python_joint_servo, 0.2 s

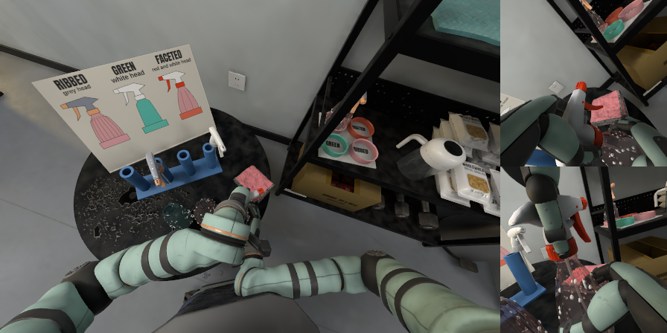R joints 39 31 -75 112 92 112 -50, 444 -57 68, 71 49 -50, 56 -83 -1, 59, tips 13 5 105, 18 75 106, 3 78 105. L joints 56 14 -55 121 42 -124 95, 444 -61 156, 0 -1 -100, -93 37 -1, 27, tips 12 -18 104, 17 -57 105, 3 -58 105. Torso joints 12. Base. Head -12 34. Camera 332 -18 637, 41 -17 -89, -17 -98 10
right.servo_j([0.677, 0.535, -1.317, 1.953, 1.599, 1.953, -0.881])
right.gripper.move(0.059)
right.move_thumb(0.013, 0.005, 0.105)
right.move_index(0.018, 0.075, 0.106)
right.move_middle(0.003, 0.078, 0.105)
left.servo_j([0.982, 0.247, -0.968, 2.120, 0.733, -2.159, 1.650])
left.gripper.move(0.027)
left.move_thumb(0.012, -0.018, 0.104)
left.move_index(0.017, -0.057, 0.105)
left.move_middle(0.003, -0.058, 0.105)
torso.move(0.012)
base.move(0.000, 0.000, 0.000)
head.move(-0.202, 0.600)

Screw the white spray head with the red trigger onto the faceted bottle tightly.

right.servo_j([0.677, 0.535, -1.318, 1.952, 1.600, 1.952, -0.880])
right.gripper.move(0.045)
right.move_thumb(0.013, 0.031, 0.102)
right.move_index(0.017, 0.058, 0.105)
right.move_middle(0.004, 0.069, 0.104)
left.servo_j([1.105, 0.442, -1.002, 2.147, 0.878, -1.779, 1.254])
left.gripper.move(0.012)
left.move_thumb(0.014, -0.045, 0.095)
left.move_index(0.017, -0.040, 0.099)
left.move_middle(0.004, -0.048, 0.102)
